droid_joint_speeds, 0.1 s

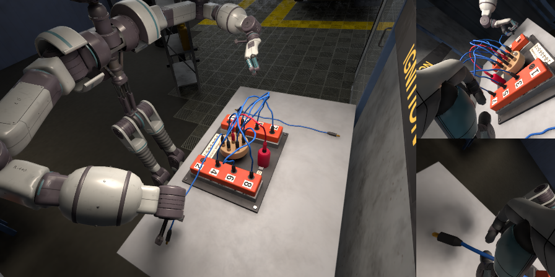R joints 98 62 -117 94 114 -83 -160, 522 -399 61, 13 25 -96, -99 2 -13, 7, tips 24 39 134, 26 78 135, 9 54 93. L joints 33 84 -33 112 126 -41 -80, 567 367 242, 40 -20 -90, -19 94 -29, 6, tips 24 -39 133, 26 -77 135, 9 -54 93. Torso joints 563. Base. Camera 898 -598 807, -43 57 -70, 87 48 -14

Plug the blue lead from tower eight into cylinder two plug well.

[-0.04, 0.20, 0.07, -0.01, 0.01, 0.16, -0.04, 0.94, 0.000, 0.000, 0.000, 0.000, 0.000, 0.000, 0.000, 0.000, 0.000, -0.01, 0.01, 0.00, 0.01, 0.00, 0.01, 0.00, 0.95, 0.000, 0.000, 0.000, 0.000, 0.000, 0.000, 0.000, 0.000, 0.000, 0.002, 0.000, 0.000, 0.00]
